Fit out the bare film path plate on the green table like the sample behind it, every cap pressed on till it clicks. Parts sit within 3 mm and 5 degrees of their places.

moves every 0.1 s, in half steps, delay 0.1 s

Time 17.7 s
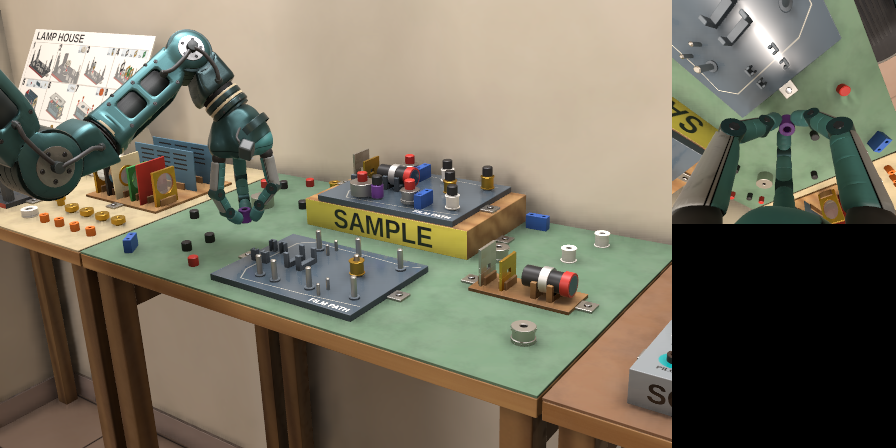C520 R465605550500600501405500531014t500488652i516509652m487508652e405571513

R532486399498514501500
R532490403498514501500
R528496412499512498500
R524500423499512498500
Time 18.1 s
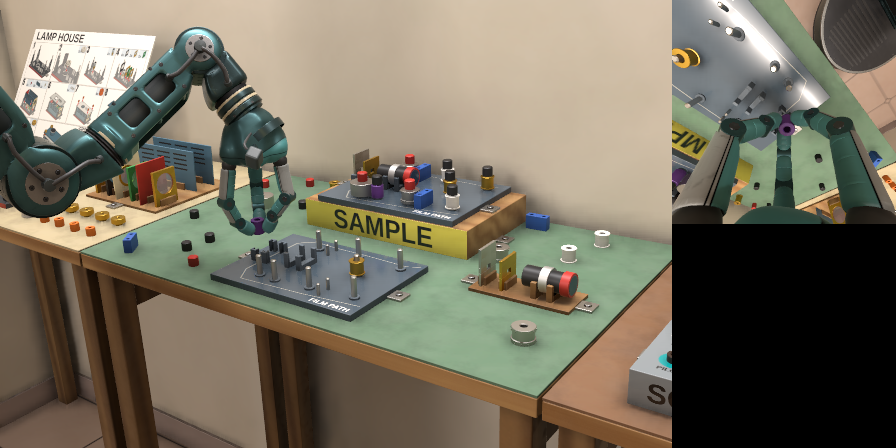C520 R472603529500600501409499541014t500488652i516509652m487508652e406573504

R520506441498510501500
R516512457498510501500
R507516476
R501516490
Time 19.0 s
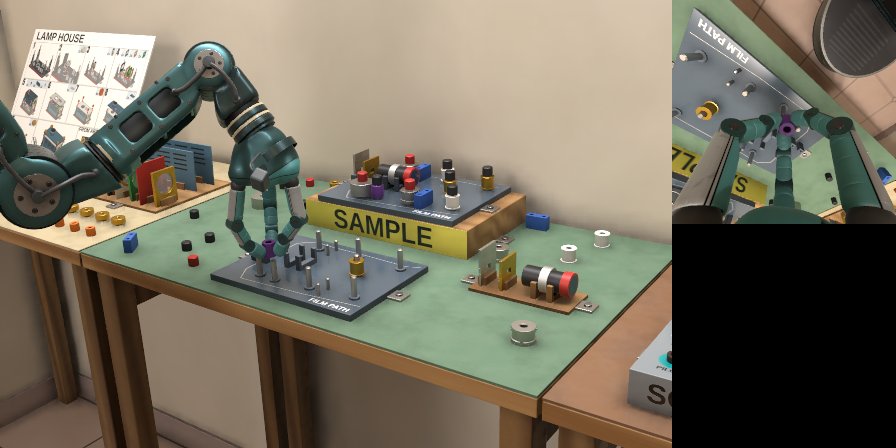C520 R476606517500600500412500547014t500488652i516509652m487508652e407575498

R503504501
R507506501
R507508501
R504510500
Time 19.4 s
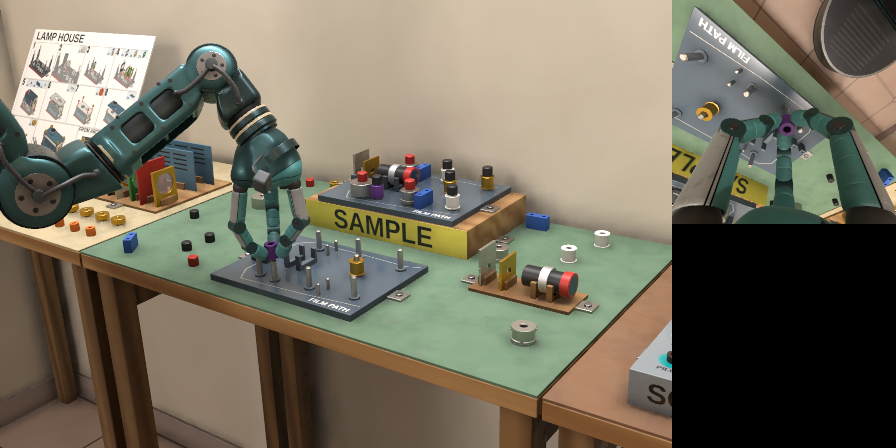C520 R477607517500600500412500547014t500488652i516509652m487508652e407575498

R502512499
R500512500
R498514501
R500516500
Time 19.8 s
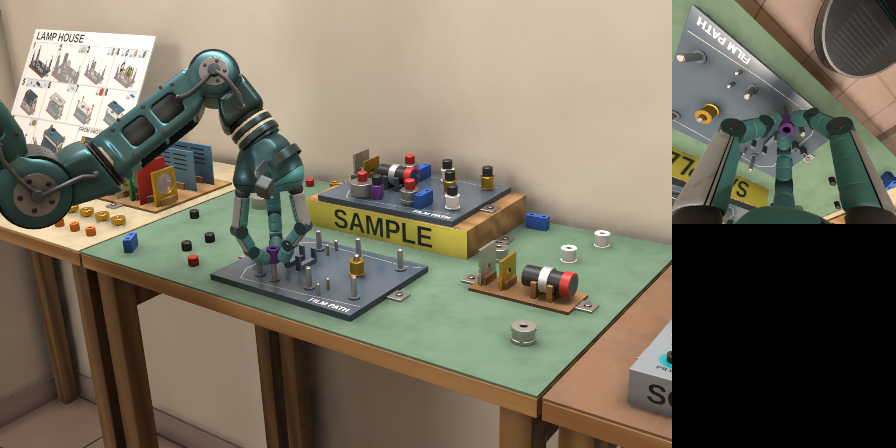C520 R477609517500600500412500548014t500488652i516509652m487508652e407575498

R500512500
R500512500
R500512500
R500512500
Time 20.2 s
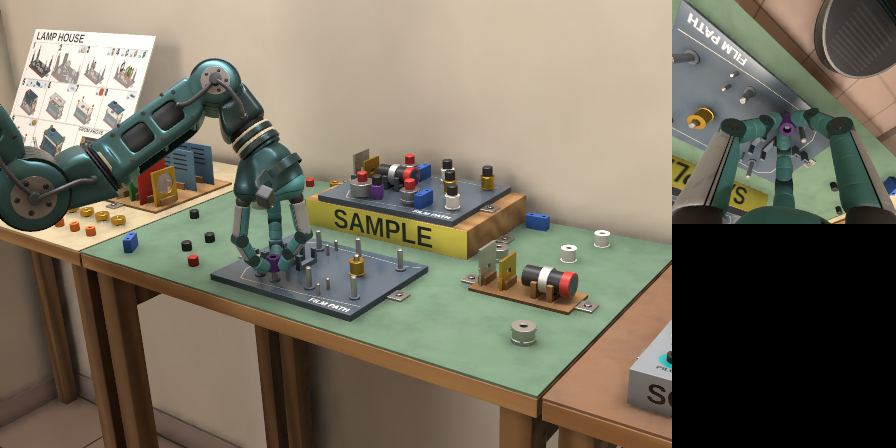C520 R477612517500600500412500547014t500488652i516509652m487508652e406575498

R500512500
R500512500m510495495
R500510500
R500506500
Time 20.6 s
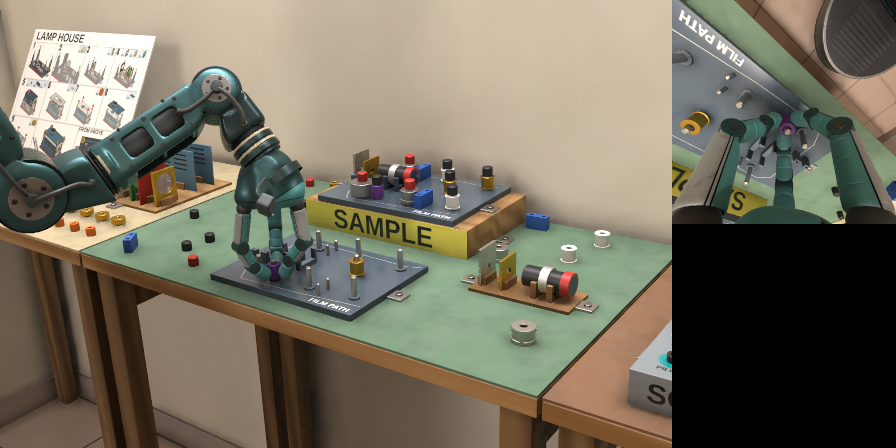C520 R477614517500600500412500547014t500488652i516509652m487508652e405576497

Rm510496495
Rm510496495
Rm510496495
Rt500505498i493496497m507497497
R501500502t500502499i498499499m502499499
R501498502t500499500i501500500m499500500
Rt500499500i501501500m499501500
R500494500t500498500i501501500m498501500
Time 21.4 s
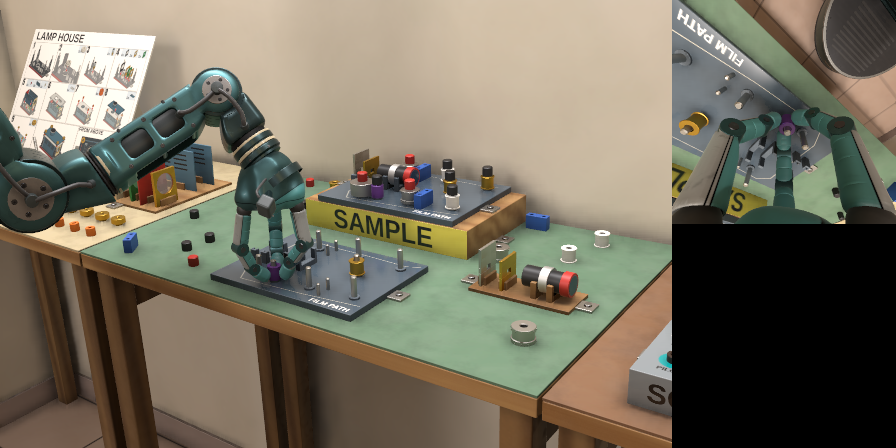C520 R477614517500600500412500548017t500487653i517510652m486508652e405576497

R500482500t500498500i502501500m498501500
R496468505t500492500i505503500m495503500
R481464519t500489500i508504500m493504500
R462466539i506503500
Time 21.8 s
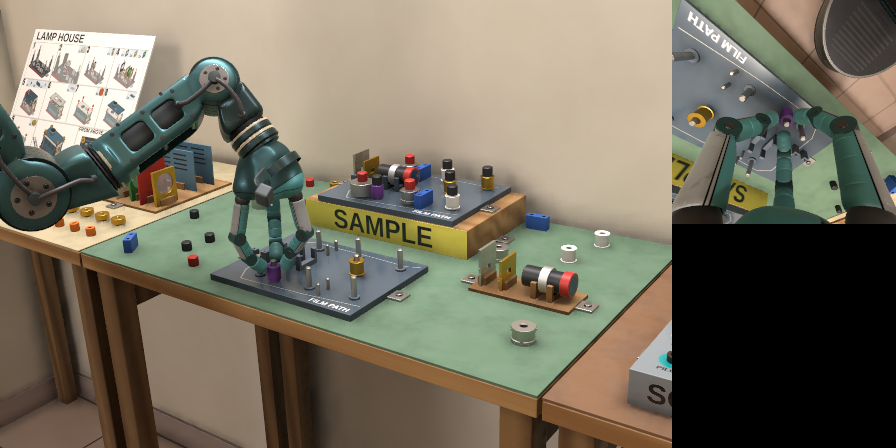C520 R477610518500600500412500548025t500482653i520512652m483510652e406575498

R442474561i502501500
R429482575i499499500
R424492582
R422500583
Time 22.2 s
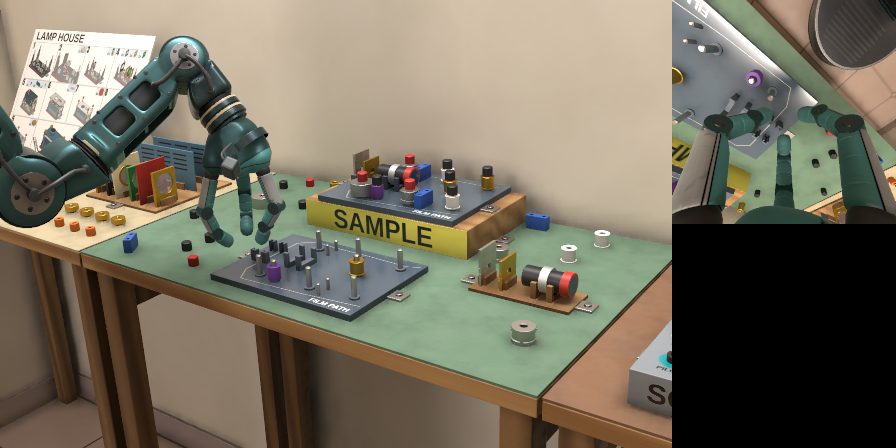C520 R464605531501600500412500548036t500475653i523513652m478513652e402576502

R422506583
R425512579
R432516571
R442520561
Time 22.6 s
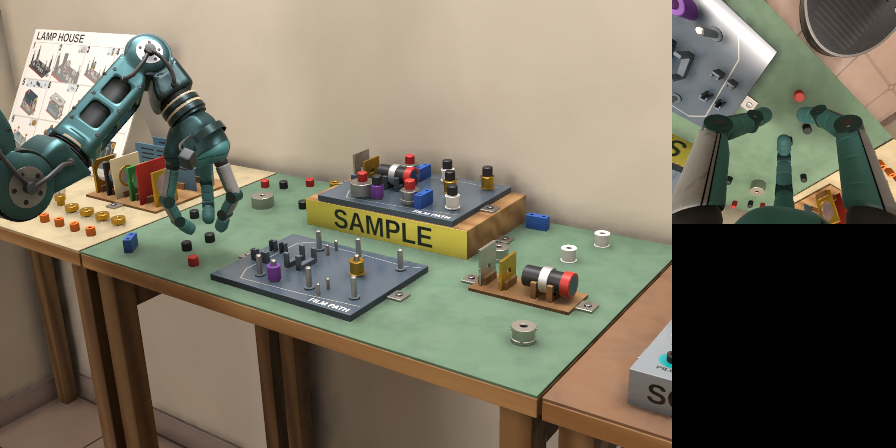C520 R448606548501600500412500548035t500475653i523513652m478513652e396576508

R457522546
R470524532
R484522518
R495516507
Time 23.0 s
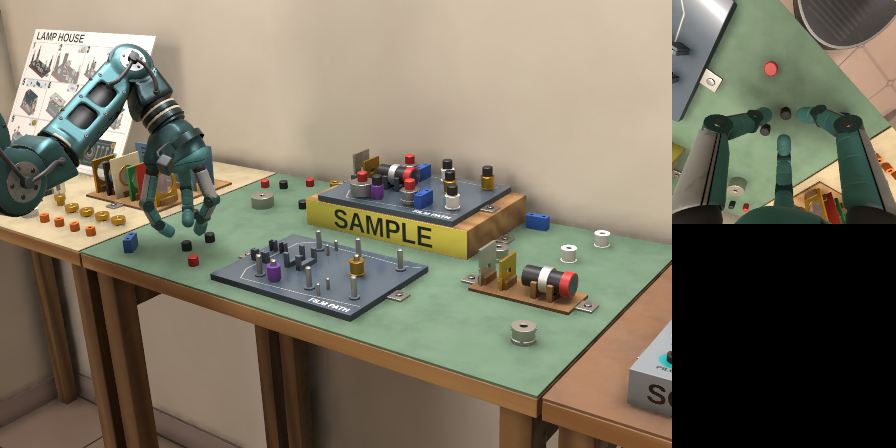C520 R439611557500600500412500548035t500475653i523513652m478513652e392576511

R500510500
hold
hold
R500498500
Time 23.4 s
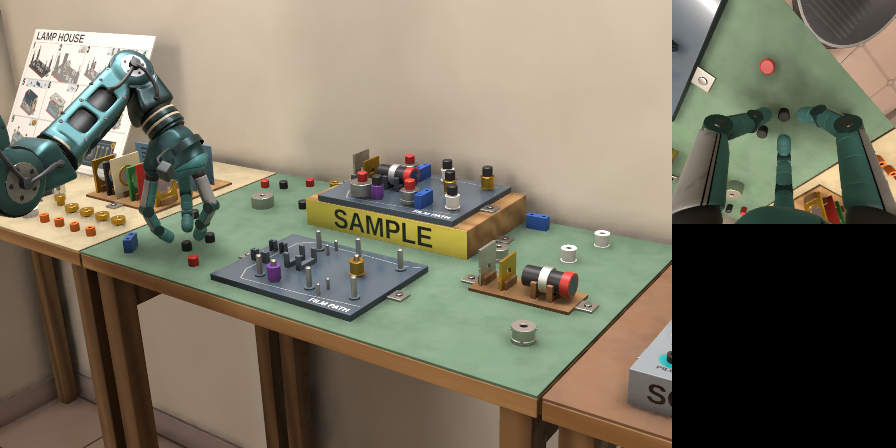C520 R439613557500600500412500548035t500475653i523513652m478513652e392576511

R500500500t500504500i498499500m502499500
R500506500t500505500i497498500m504498500
R501512497t500505500
R501516497t500505500i496498500m504498500
R501518497t500505500i496498500m504498500
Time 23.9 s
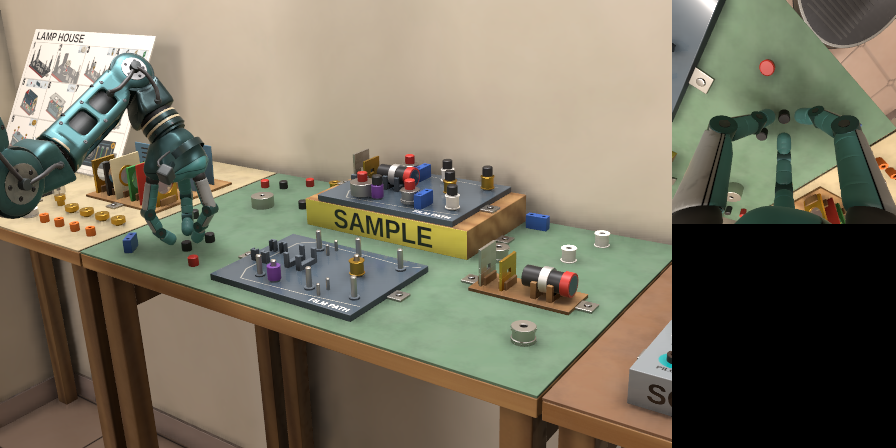C520 R439614557500600500412500547028t500479653i520512652m480511652e392576511

R500514500t500505500m504498500
R500510500t500505500i496498500m504498500
Rt500505500i496498500m504498500
Rt500505500m504498500
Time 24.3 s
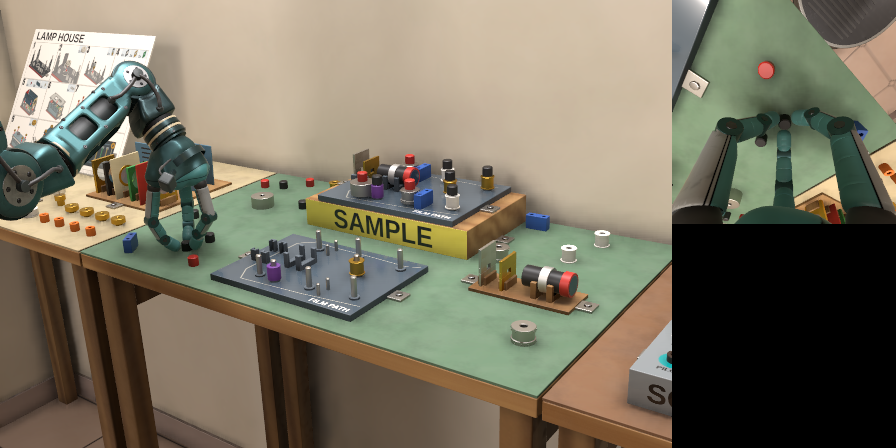C520 R439617557500600500412500547017t500486653i516509652m485509652e391576510

Rt500505500i496498500m504498500
Rt500501500i499500500m501499500
R500498500t500504497i495497497m505497497
R503488496t500507496i491495495m509495495
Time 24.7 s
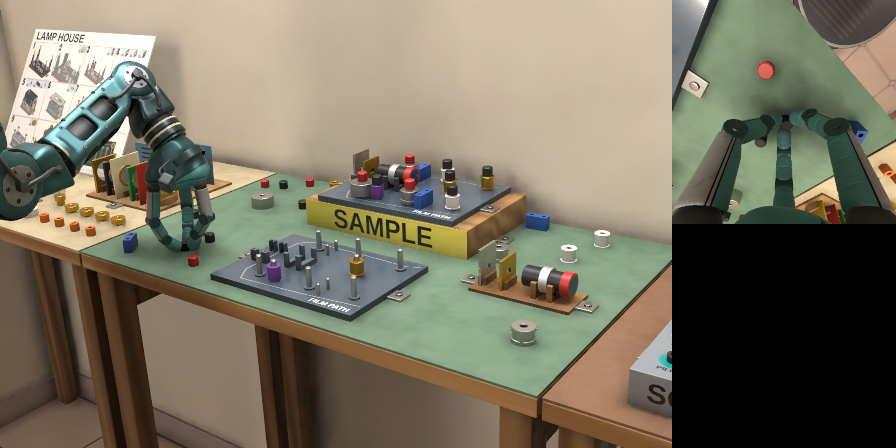C520 R439617556500600500412500547013t500488653i515508653m486508653e391576510

R511476487t500508496i490495495m510494494
R529464469t500507497i492495496m509495495
R546462450t500506497
R561462435
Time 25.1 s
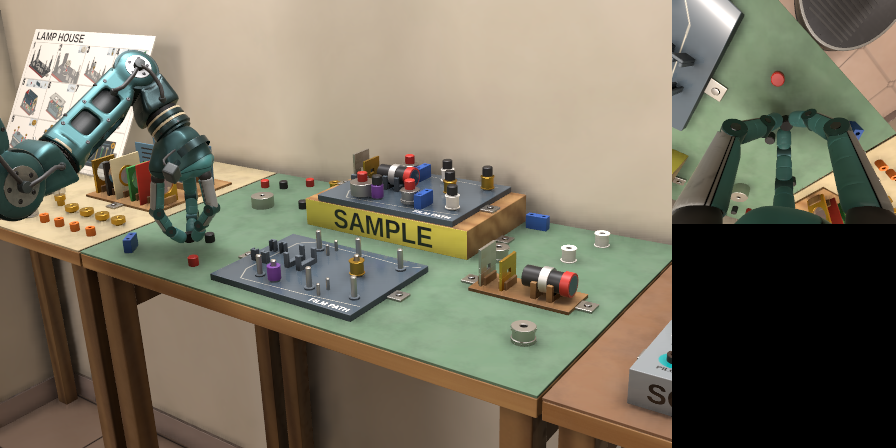C520 R443611552500600500412500547011t500489652i514508652m487507652e392576509

R567468427
R571472425m508496496
R572476422
R570480423
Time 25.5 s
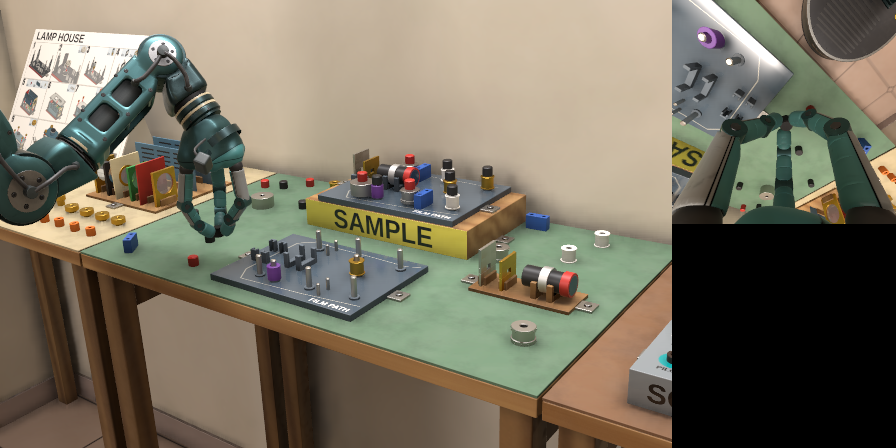C520 R457605537500600501412499547011t500489652i514508652m487507652e398576505

R567484427
R561490435
R552498445
R541508458
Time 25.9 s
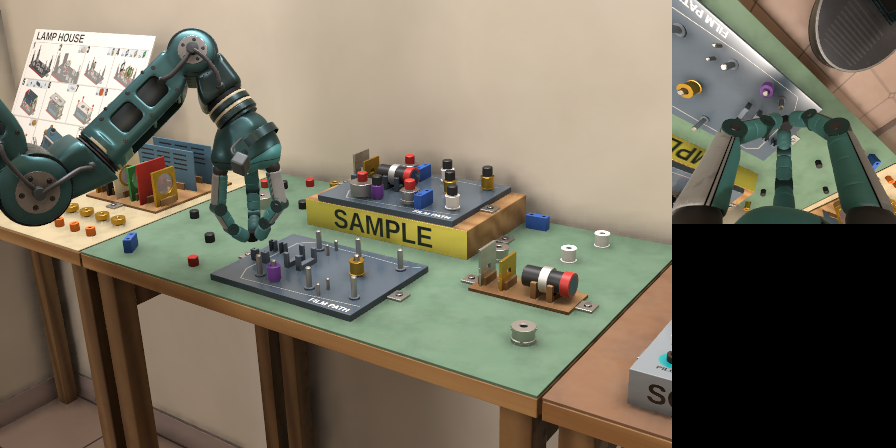C520 R471602523499600501412499547011t500489652i514508652m487507652e405575501

R529512469
R514516483
R504514495
hold
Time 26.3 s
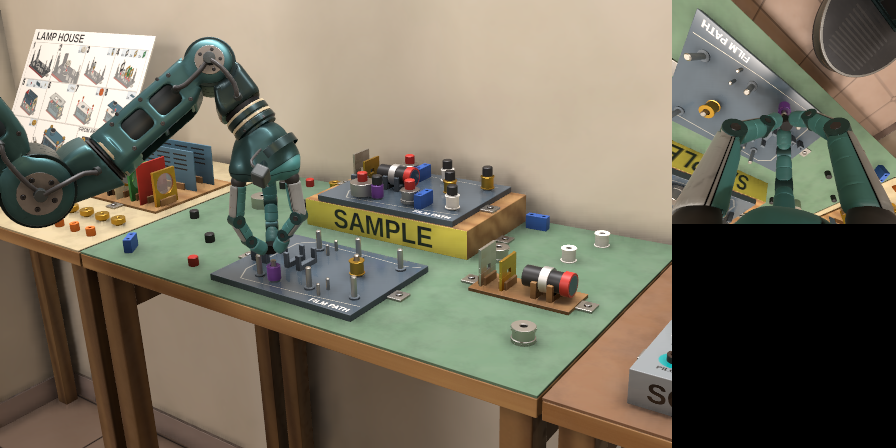C520 R476604517500600501412499547011t500489652i514508652m487507652e407575499

hold
R500500500
R502502499
R506504499
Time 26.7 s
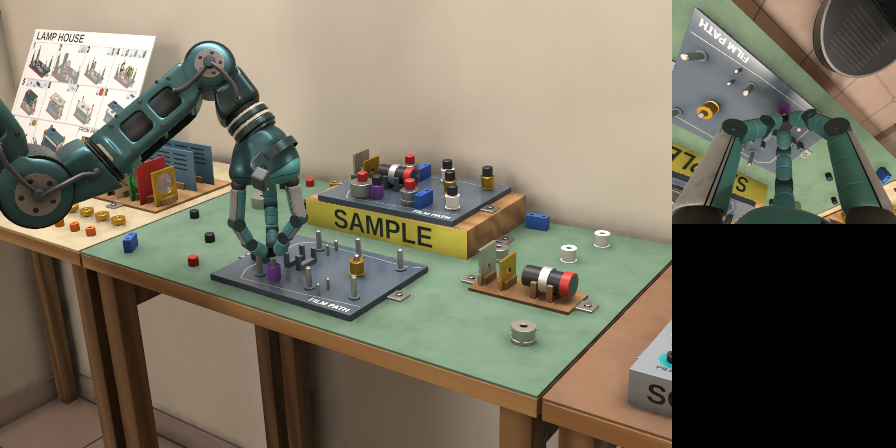C520 R476606517500600500412500547011t500489652i514508652m487507652e407575498

R504504500
R502506499
R500512500
R500516500
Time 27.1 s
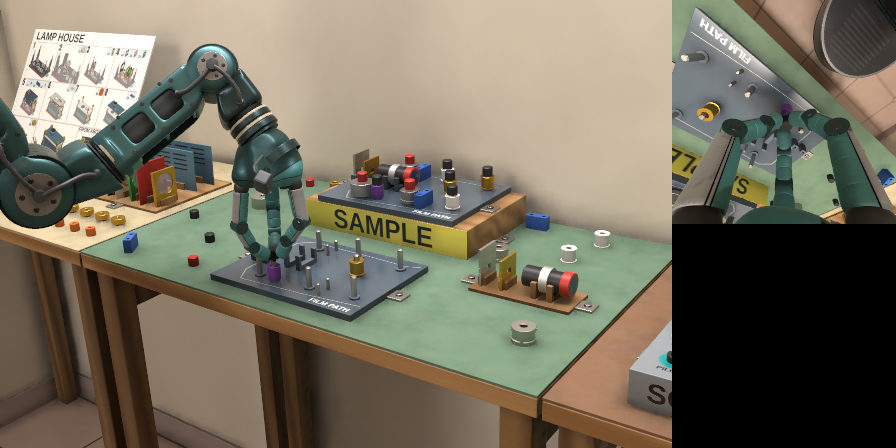C520 R477607517500600500412500547011t500489652i514508652m487507652e407575498

R500512500
hold
hold
R500506500t500511494i485492491m516492491
R500508500t500520488i475486483m526486482
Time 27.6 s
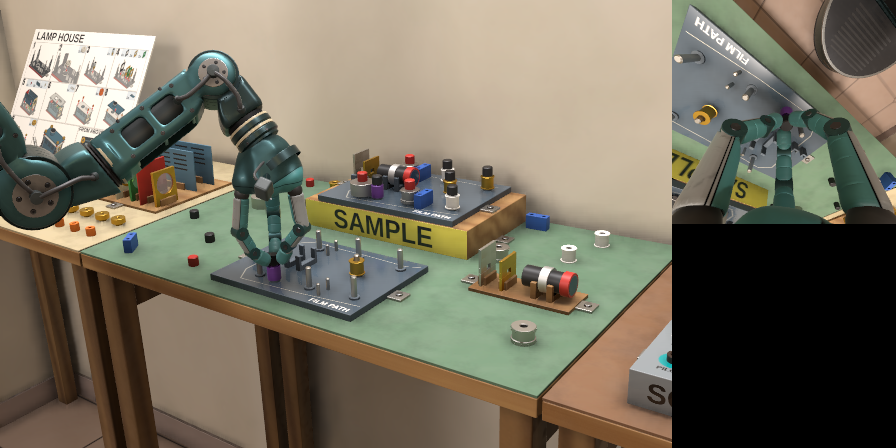C520 R477609517500600500412500547011t500489652i514508652m487507652e406575498

R500514500t500524485i470483477m530483476
R500520500t500523485m530483476
R498526501i470483477
R498532501i470483478m530484477
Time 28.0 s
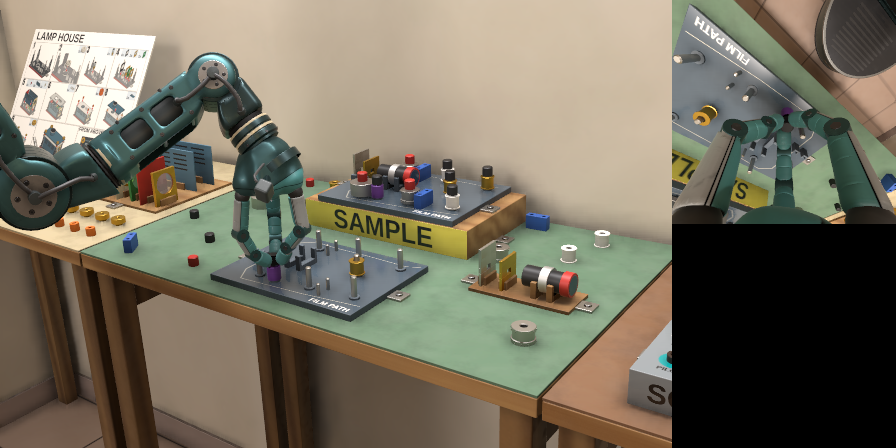C520 R477609517501600501412500547009t500491651i513508651m488507651e406575498

R498534501
R498530501
R496514502
R496500502
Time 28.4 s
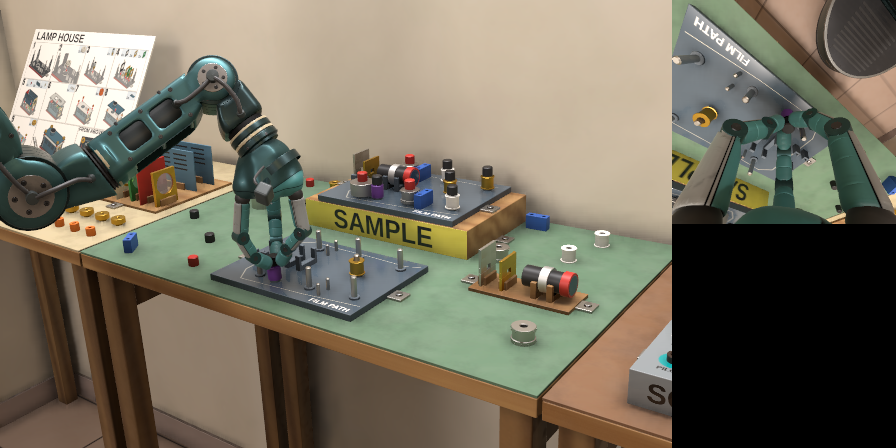C520 R477610517501600501412501548008t500492650i514508651m489507651e406575498

R496498502
hold
hold
hold
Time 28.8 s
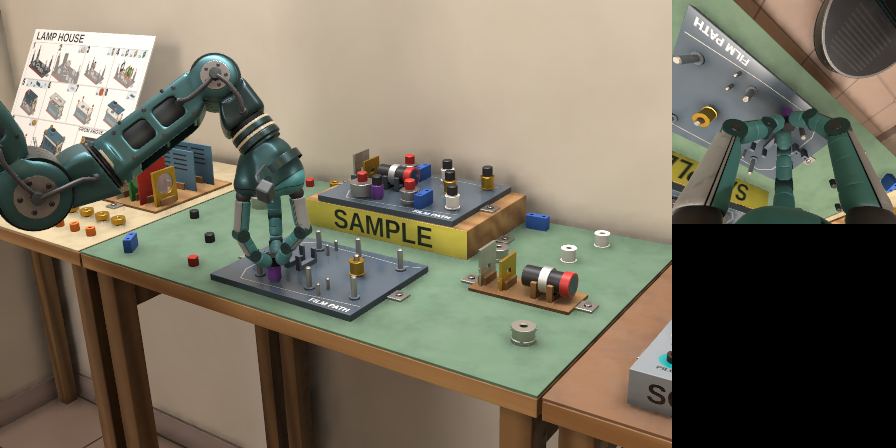C520 R477609517500600500412500548008t500492650i514508651m489507651e406575498

R498498501t500511493i483490490m516491490
Rt500501500i499500500m501500500
R496496502t500499500i501500500m499500500
R496494502t500499500i501501500m499501500
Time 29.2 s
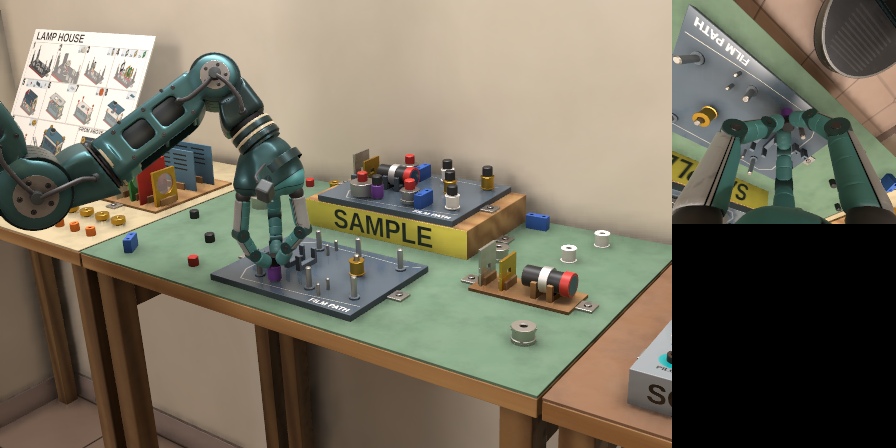C520 R477609517500600500412500548010t500491651i514508652m488507652e406575498

R495486503t500499499i501501499m499501499
R490476507500496500500t500499498i502501499m499501499
R472474520500492500500t500489499i507504500m493504500
R451478536500488500500t500485501i509505501m491505501
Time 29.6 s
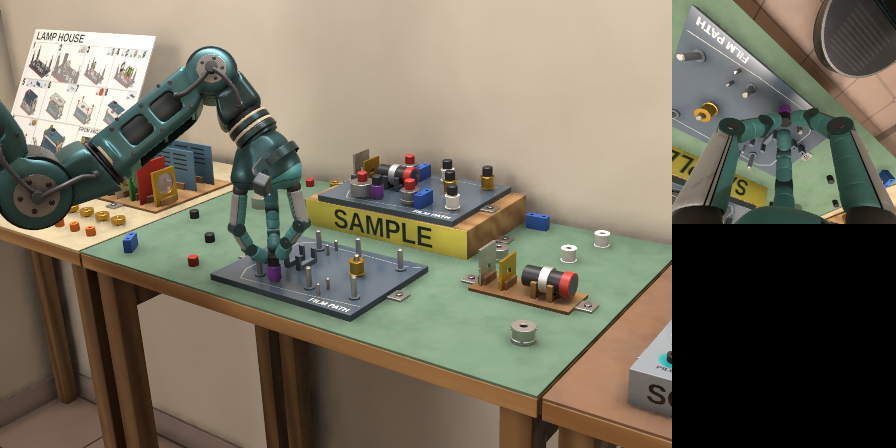C520 R476607518500600500412500547014t500488651i516509651m486508651e406575498

R431484549500486500500t500487502i507504501m492505501
R420490559500484500500i503502501
R413496563500484500500
R413498563501484502500
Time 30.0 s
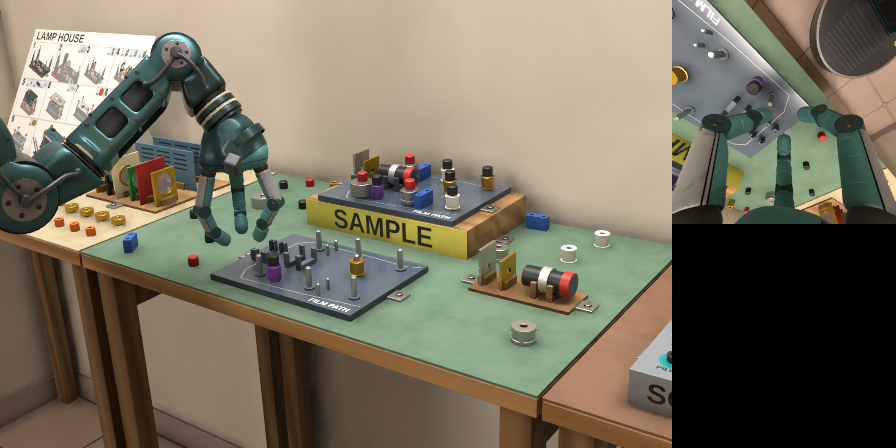C520 R463603527501600500407500538037t500474652i524514652m478513652e399577500

R413500563501486502500
R413502563501486502500
R413506563501486502500
R413508563501484502500
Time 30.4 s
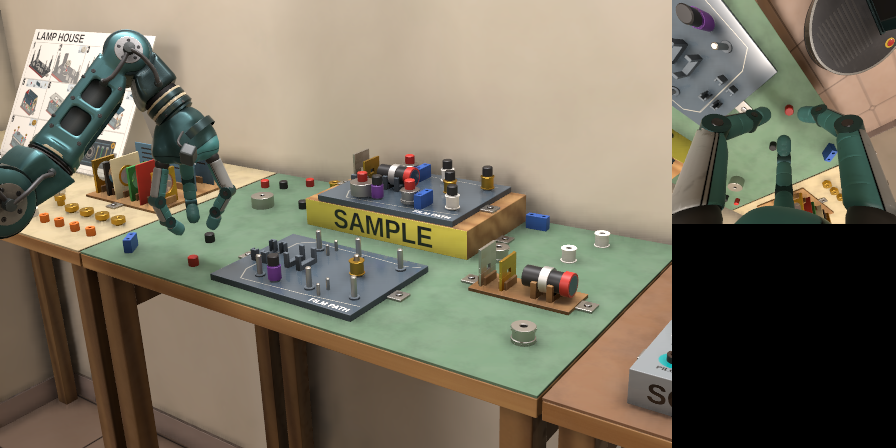C520 R447603538501600500404501529038t500473652i524514653m477513652e391579501

R415510562498484501500
R419512560500486500500
R428514552501486502500
R440516544501488502500
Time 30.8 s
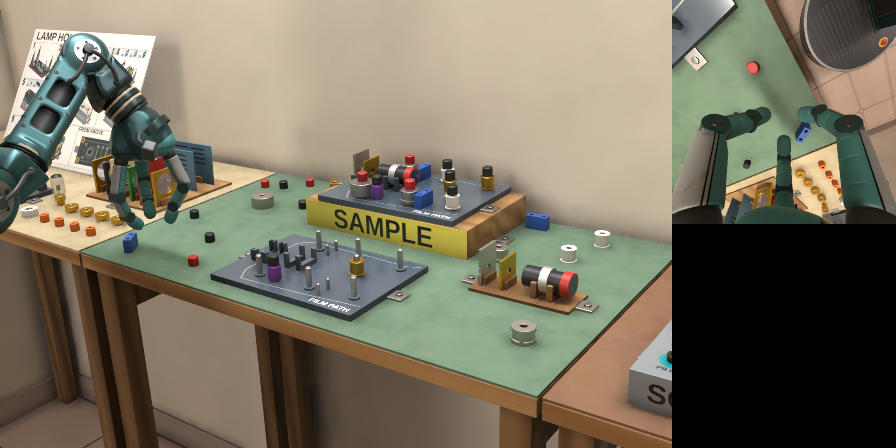C520 R427605553501600500401501517038t500473652i524514653m477513652e385579504

R455518534501490502500
R468520524501490502500
R482520512
R494516506
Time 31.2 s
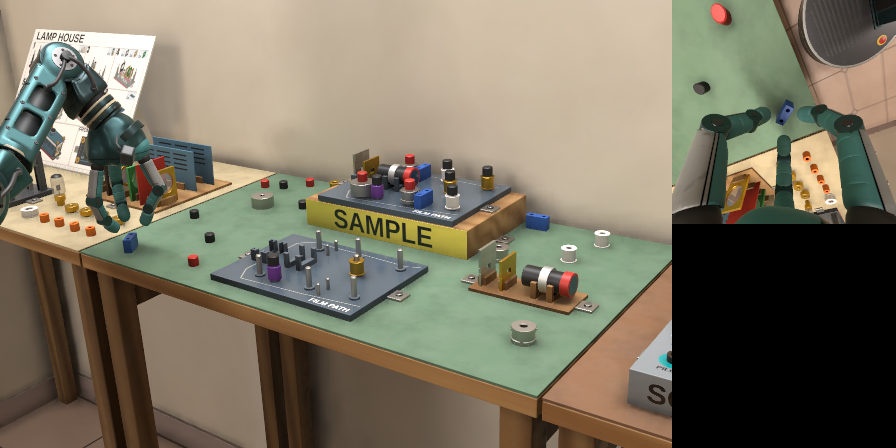C520 R417608560500600500400500509038t500473652i524514653m477513652e382579505

R498510501500498500500
hold
hold
hold
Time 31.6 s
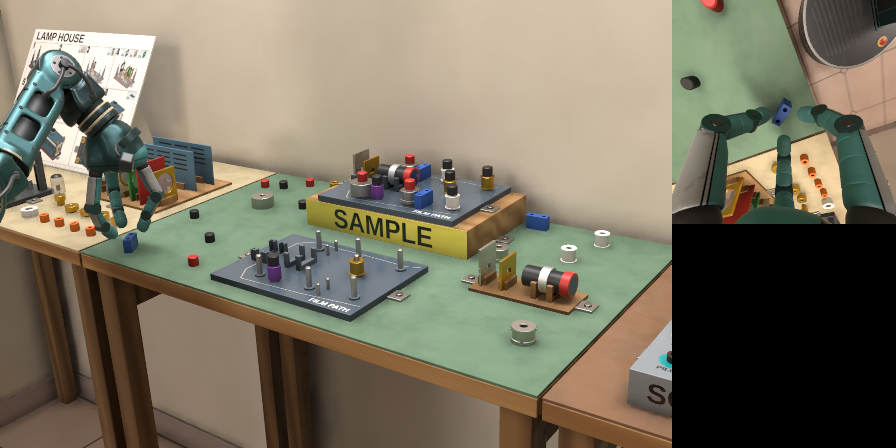C520 R415611561500600500400500507038t500473652i524514653m477513652e381580504

R502508499i498499499m501500500
R502518499500498500500t500504499i494496498m505497498
R499524498t500502500i498499500m501499500
R499526498500498500500t500503499i497498499m503498499
R499520498t500507498i492495497m508495497
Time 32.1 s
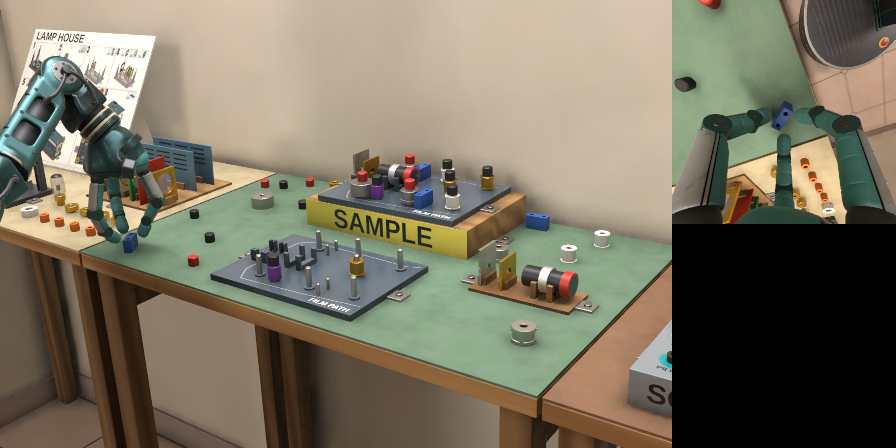C520 R416613561500600500400500506033t500475652i521512652m479512651e381580503

R500514500t500501500i499499500m501500500
Rt500503499i495497498m504497498
R500504500t500496502i505503503m495503503
Rm496502502
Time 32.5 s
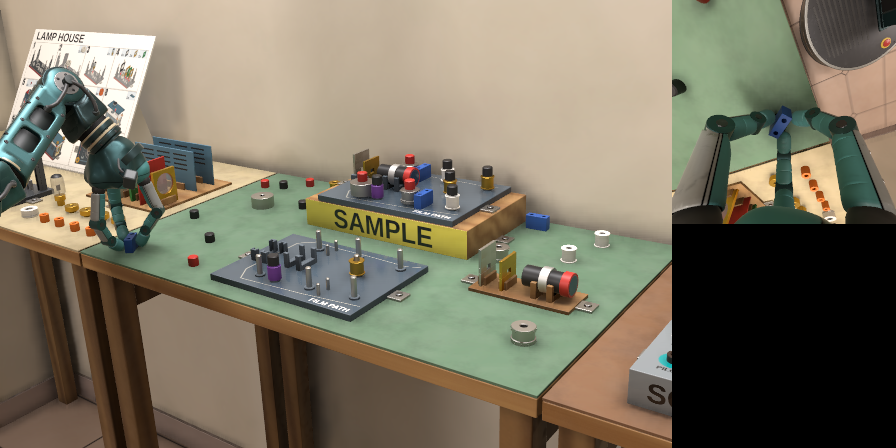C520 R416617561500600500400500506024t500479651i517510651m483510650e380580502

Ri505503502
Rt500504502i496498501m504498501
Ri496498501m504498501
Ri496498500
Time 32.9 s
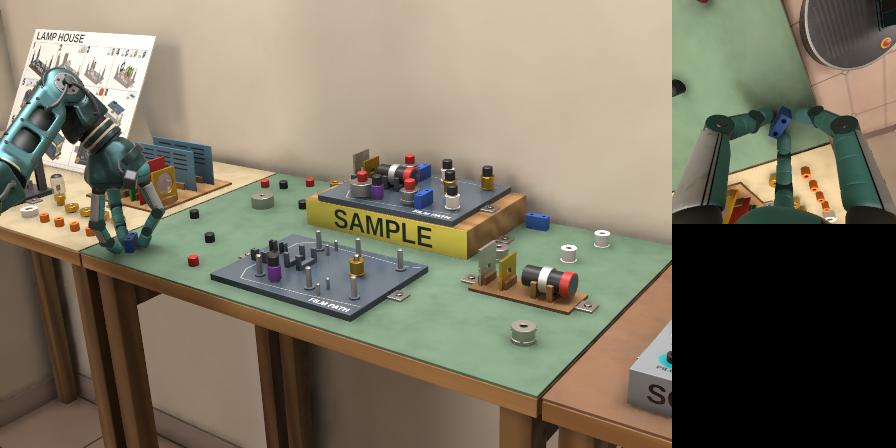C520 R416617561500600500400500506030t500477653i520512653m480512652e380580501

Rt500507499i496498499m504498499
Rt500507498m503498499
Rt500508498m503498499
Rt500509498i496497499m505497499
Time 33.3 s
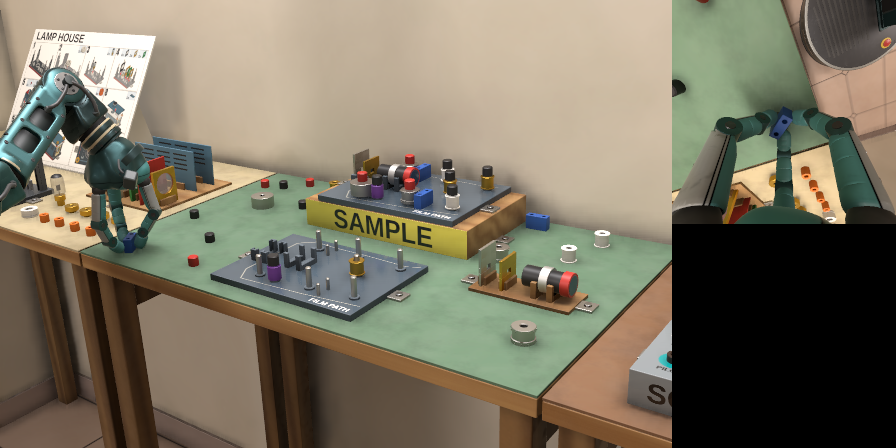C520 R416617561500600500400500506020t500483654i516509653m484509653e380580501

Ri494497499
Rt500510497
Rt500513494i493496497m507496497
Rt500515493m508496497
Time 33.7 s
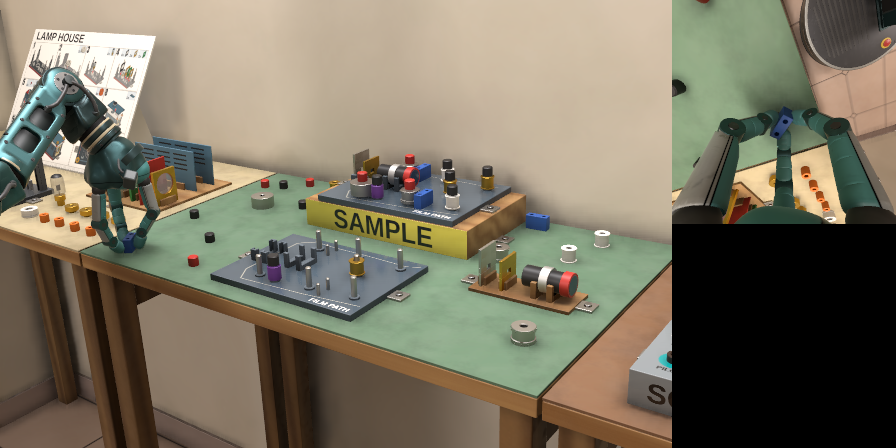C520 R416617561500600500400500506019t500484655i516509654m484509654e380580501

Rm508495496
hold
R502498499
R508488498500504500500
R518476495500508500500
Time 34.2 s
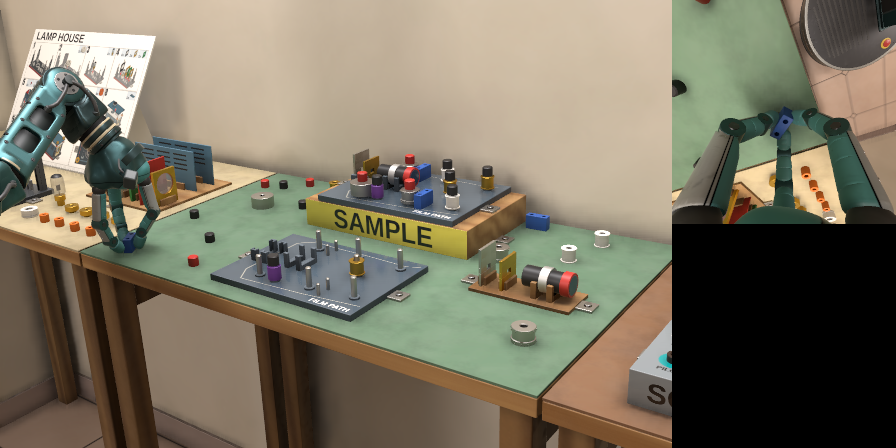C520 R416617561500600500400500506018t500484654i515509654m485509653e380580501

R544470490500514500500
R572468482500518500500
R591472476500522500500
R603474472500522500500
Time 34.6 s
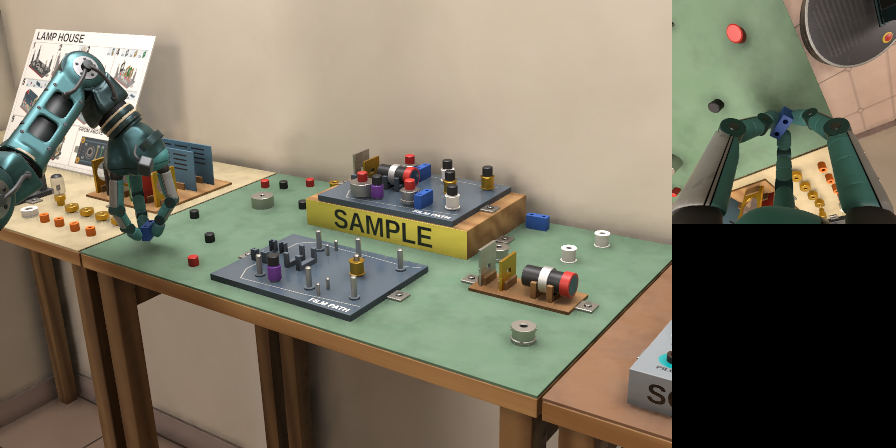C520 R427611558500600500401500516018t500484654i515509654m485509653e384579505

R607478471499522498500
R607480471499520498500
R607484471499520498500
R607486471499520498500
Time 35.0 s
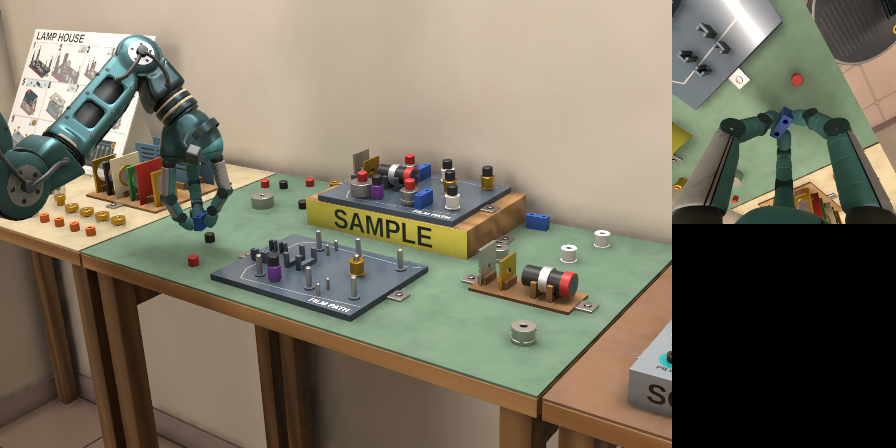C520 R449606552500600500405500532018t500484654i515509654m485509653e394576509

R607488471499522498500
R607490471499522498500
R607494471501522497500
R603498472501520497500
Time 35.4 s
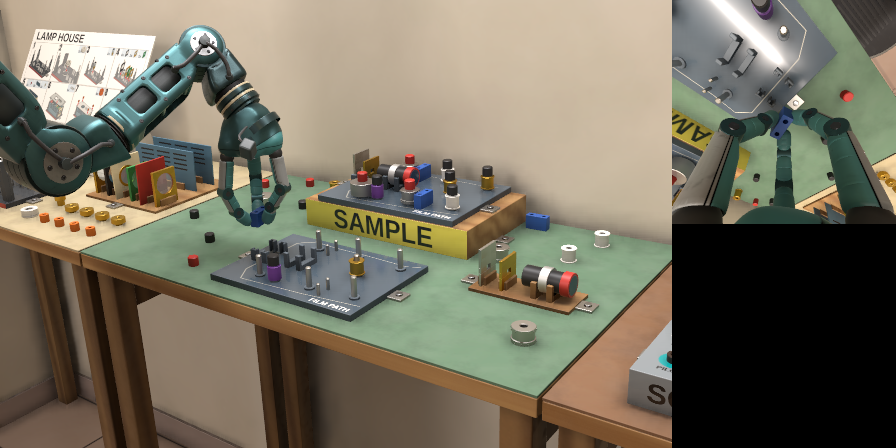C520 R472604546500600500411500546018t500484654i515509654m485509653e408570513

R593502475499520498500
R582506479499518498500
R561512483501516497500
R543518488501514497500
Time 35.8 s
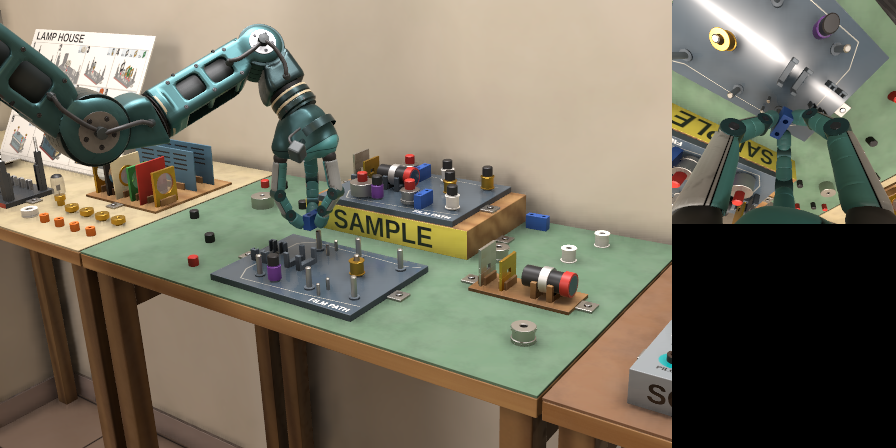C520 R491605541500600499418501558018t500484654i515509654m485509653e421561515

R524518494499510498500
R509516500
R500510500
R498506501
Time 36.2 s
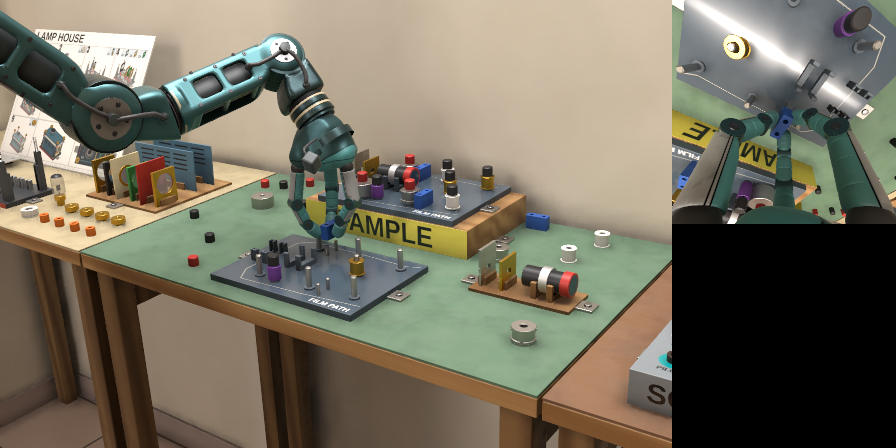C520 R495608540501600499422501563018t500484654i515509654m485509653e426557516

hold
R500500500
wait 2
R500502500
R500504500
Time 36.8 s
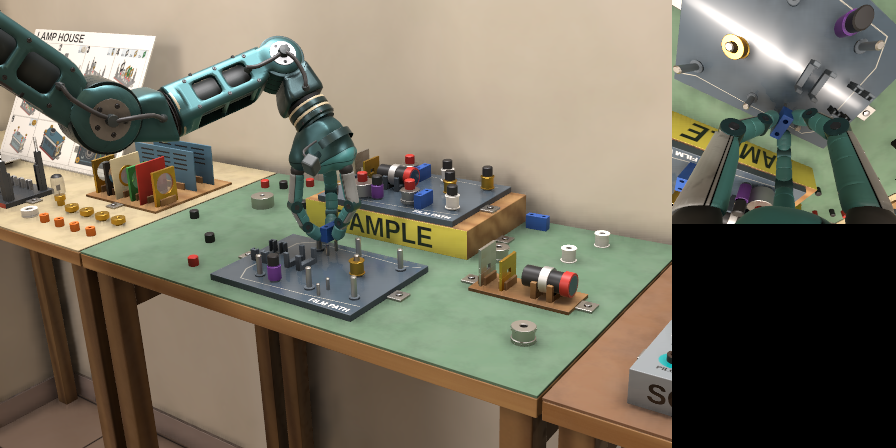C520 R495609540501600499422502562018t500484654i515509654m485509653e425558515

R500508500
R500510500
R499512498
R499512498
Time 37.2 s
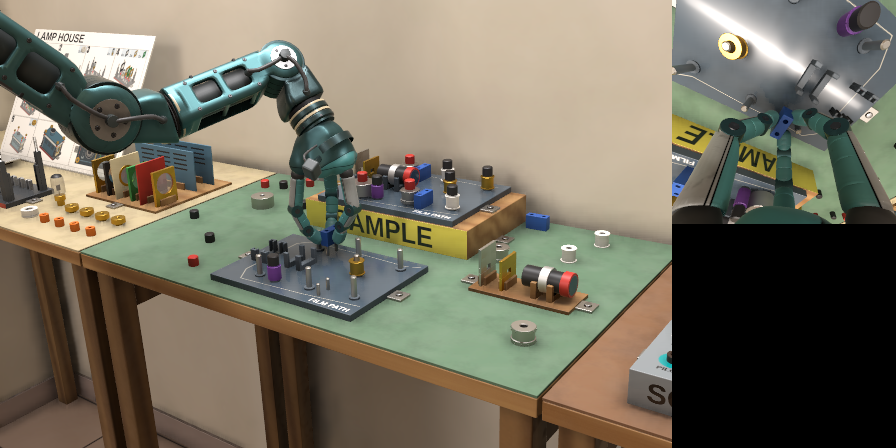C520 R495611540501600499422502563018t500485654i515509654m485509653e425558515

R500514500
R503512501
R501512502500502500500
R500512500
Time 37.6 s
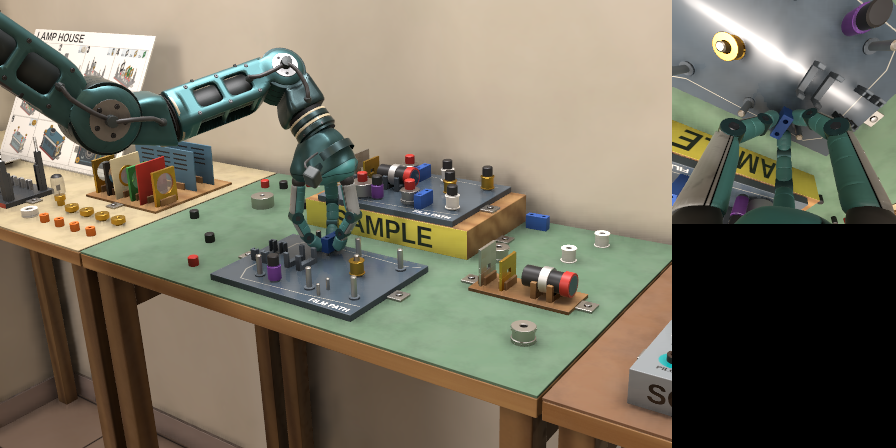C520 R495613540501600499422501563018t500485654i515509654m485509653e425558515

R500508500
hold
hold
R500500500t500502499i496497498m505497498
R500498500t500501500i499499500m501499500
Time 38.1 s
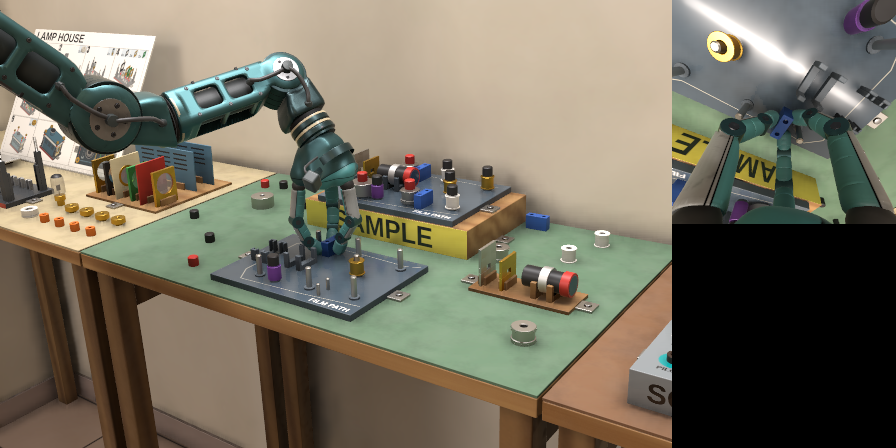C520 R495615540501600499422501563018t500484654i515509654m485509653e426558515

Rt500499500i501500500m499500500
R500496500i502501500m499501500
R500486500t500499499m498501499
R498474501500498500500t500498499i503502499m497501499
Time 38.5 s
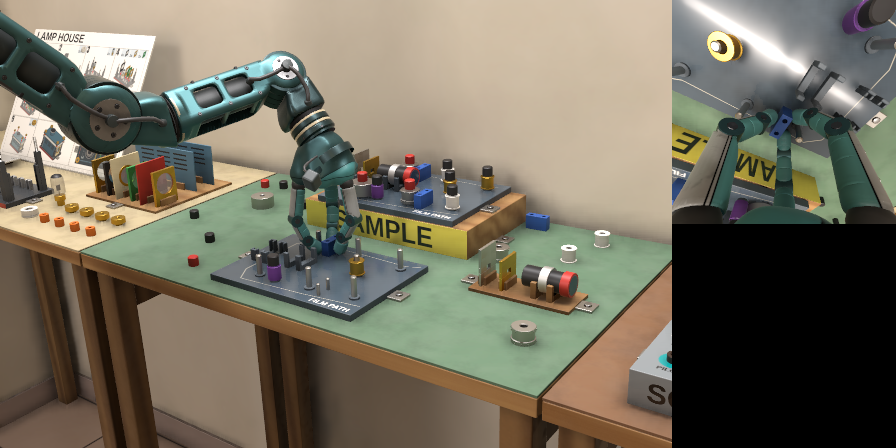C520 R495614540501600499422501563021t500482655i516510654m483510654e425558515

R488460507500496500500t500493498i506503499m494504499
R473450517500492500500t500488498i510506499m490506499
R455444531500488500500t500491499i507504500m492504500
R439444542501486502500i504502500m497502500
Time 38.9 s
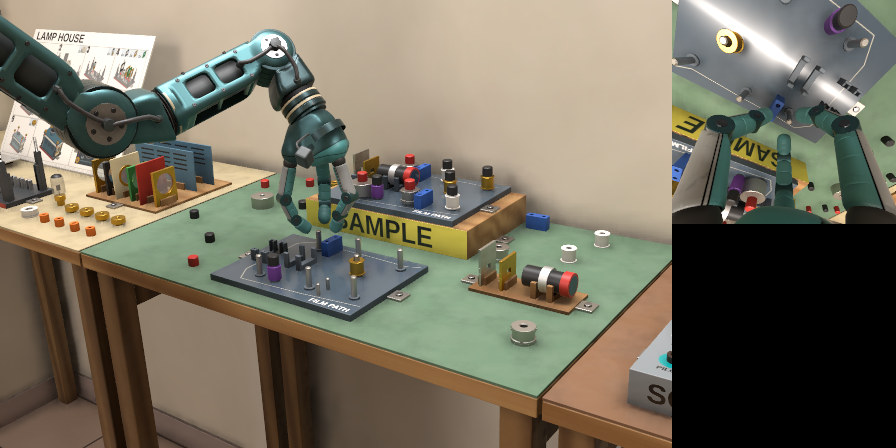C520 R492605542502600499420502560037t500473653i523513653m477513652e424559516

R430448547499486503500
R426454549498486501500t500501500
R425462547500486500500
R428468548501486502500i499500500
